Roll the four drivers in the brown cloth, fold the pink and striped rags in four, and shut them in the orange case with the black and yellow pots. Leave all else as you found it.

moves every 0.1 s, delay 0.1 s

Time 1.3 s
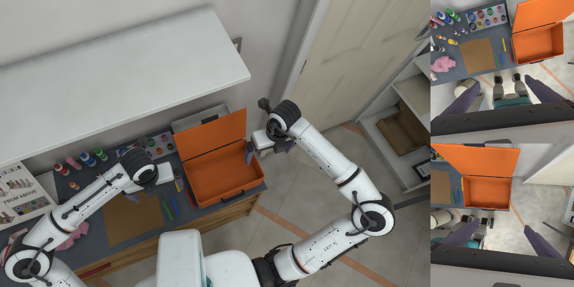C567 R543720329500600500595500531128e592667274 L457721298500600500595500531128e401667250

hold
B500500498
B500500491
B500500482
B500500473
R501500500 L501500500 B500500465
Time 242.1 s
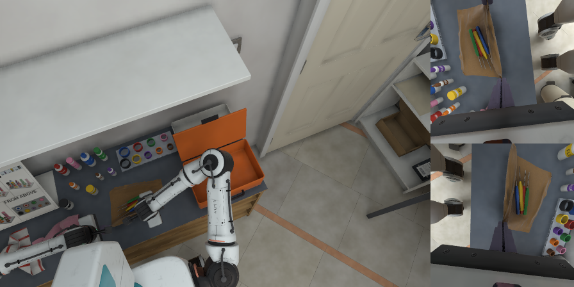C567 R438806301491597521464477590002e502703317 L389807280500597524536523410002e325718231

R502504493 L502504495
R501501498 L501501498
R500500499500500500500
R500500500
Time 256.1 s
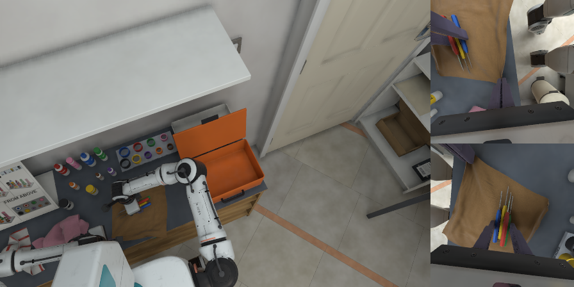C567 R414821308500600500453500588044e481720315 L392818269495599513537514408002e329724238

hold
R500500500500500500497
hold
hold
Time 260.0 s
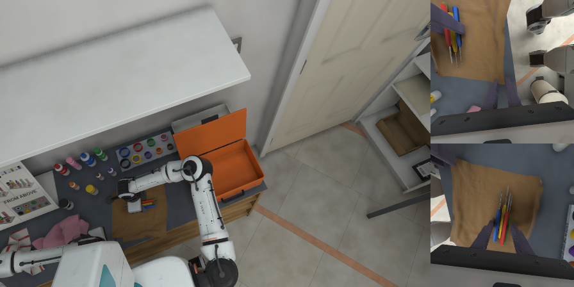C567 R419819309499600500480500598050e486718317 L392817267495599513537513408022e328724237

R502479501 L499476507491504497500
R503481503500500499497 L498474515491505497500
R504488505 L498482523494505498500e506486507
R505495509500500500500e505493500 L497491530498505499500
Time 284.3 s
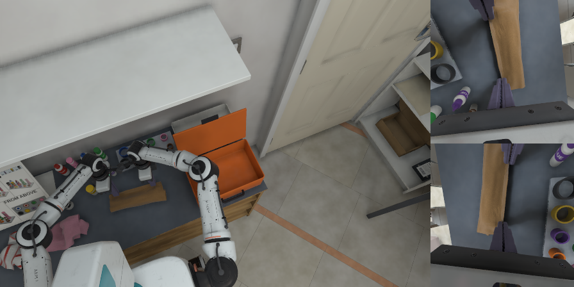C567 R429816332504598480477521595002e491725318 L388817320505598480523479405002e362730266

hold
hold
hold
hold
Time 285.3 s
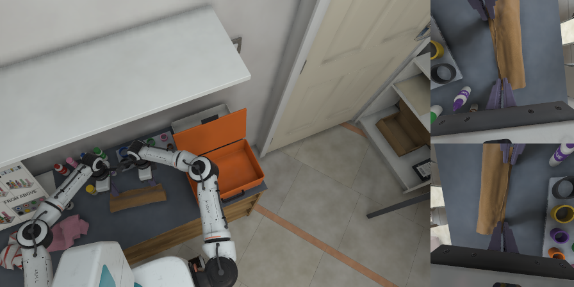C567 R429816333504598480477521595006e491725318 L388817321505598480523479405006e362730266

R498502507 L498501507
R498501507 L498501507
R498501508501500500500 L499500507
R498500510 L498499508501500500500
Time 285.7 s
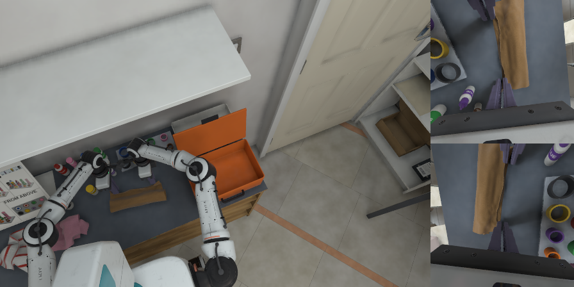C567 R428817336504598480477521595006e489727317 L388817324505598480523479405006e365731267

R498499511502500500500 L498499509502500501500
R498498509 L498499508502500501500
R498497507503500501504e497494501 L498497507503500501503
R499494505506500501500 L499493505506500501500e486488497
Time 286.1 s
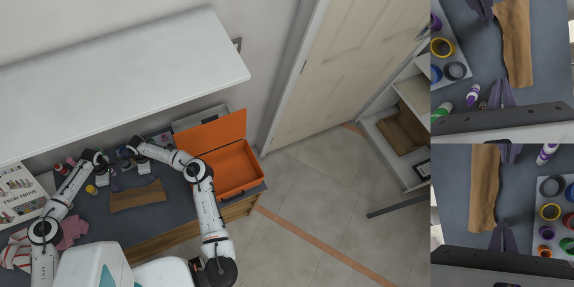C567 R427816340504598482477519596006e487727317 L387817327505598482523481404006e368732268

R500489503509500502506 L499488502509500502506e474481492
R500486501508500502500 L499486500508500502500e477481492
R501488500506500501500 L501488499506500501500
R500494499 L501493499
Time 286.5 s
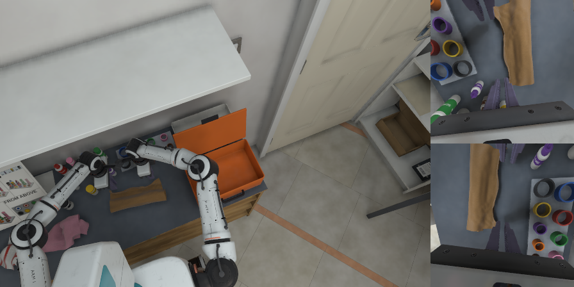C567 R427812341502600493477507597012e491721318 L386812328502600493523493403012e360725266

R500498499501500500500
hold
hold
hold
hold
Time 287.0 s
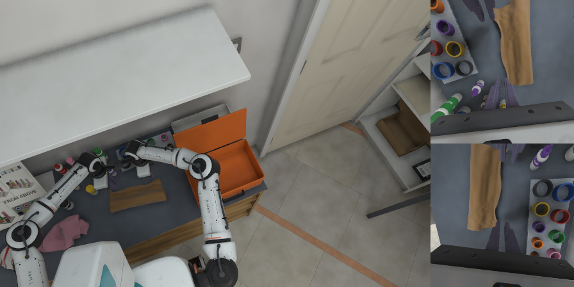C567 R427810341502600495477505597012e492719318 L387810328502600494523494403012e358723264

hold
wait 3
R504497494501500501511 L499498493501500500511
R508495487502500501532 L498495486502500500532
R512494481 L498493480503500500500
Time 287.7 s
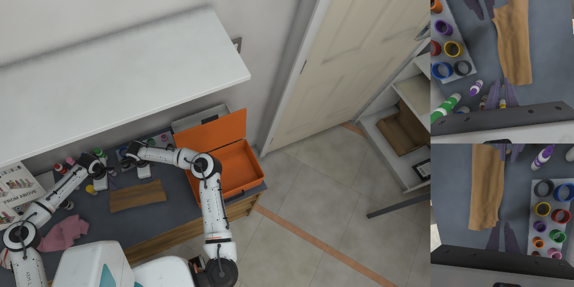C567 R428810339501600496477504597012e494718318 L386810326501600495523495403012e357723264

R513495477502500500540 L499495476503500501540
R514497476503500500539 L499498475502500501532
R514500476502500500525 L500500477501500500516e484492488
R513506477 L501505478e488496491
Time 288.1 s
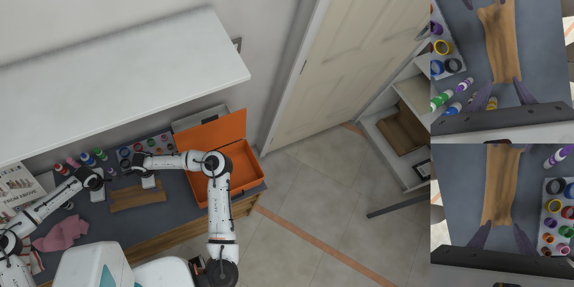C567 R434808329500600500477500597069e502714319 L386808316500600499523499403067e347719257

R511511477500500500505 L502511479500500500504e490500492
R508515482 L502515484e494504495
R506515489 L501515490e497504497
R503514495e499506501 L501514496
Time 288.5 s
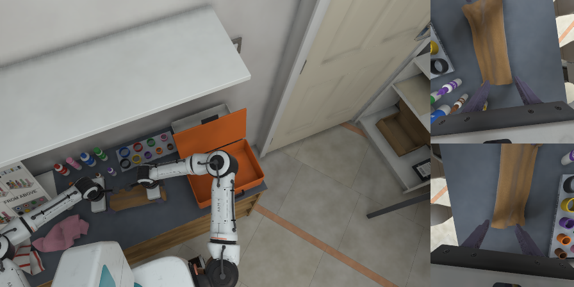C567 R438813321500600501477499597074e506713319 L387813308500600500523500403070e343718254

R501513498e496503501 L500513499e501507500
R500513500 L500513500
R500513500 L500514499
R500509500 L500509501
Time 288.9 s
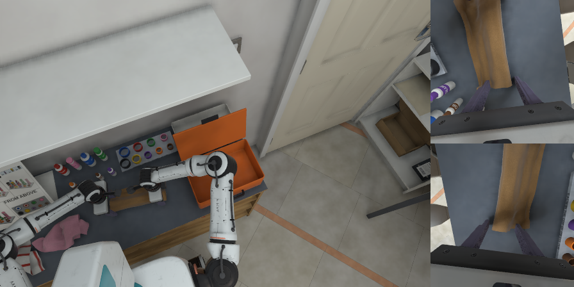C567 R439819320500600500477500597074e505716319 L387819307500600500523500403070e343721254

R500507500 L500507500
R500504500
hold
R500500500
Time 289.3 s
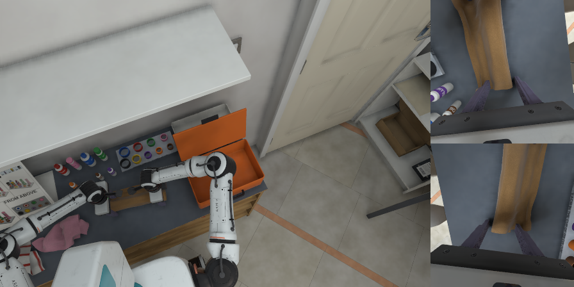C567 R439821320500600500477500597074e505718319 L387821307500600500523500403070e344723255

hold
R500500500500500500494 L500500500500500500494
hold
L500501500
hold
R499500500500500500496
L500500499500500500496
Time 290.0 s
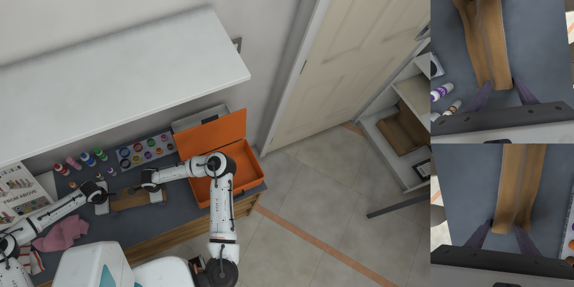C567 R439821320500600500477500597068e505718319 L387821308500600500523500403064e343723255

hold
hold
R500500500500500500494 L500501500500500500494
hold
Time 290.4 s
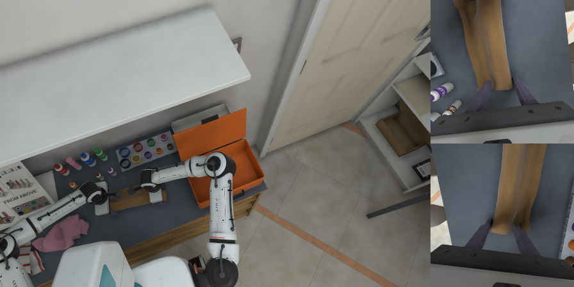C567 R439821320500600500477500597064e505718319 L387821307500600500523500403061e343723254

R500500500500500500495 L501500500499500500496
hold
L500501500500500500497
hold
